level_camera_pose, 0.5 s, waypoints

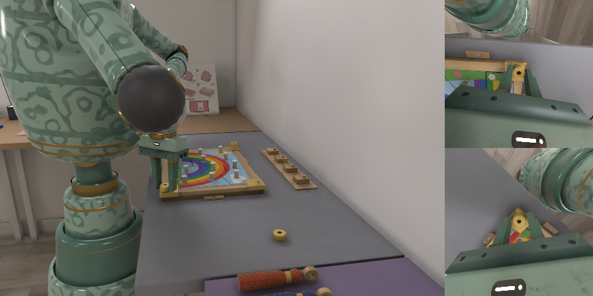R -141 314 739, -1 100 -1, -88 -1 48, 34. L -193 315 1058, -1 100 0, 1 0 100, 24. Base. Camera 357, 0 29 96, 100 1 0
R465579435499600499412499548034 L452579514499600500501500600024 B500500500

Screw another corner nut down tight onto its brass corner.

R465578435499600499407499538000 L452579514499600499583501556000
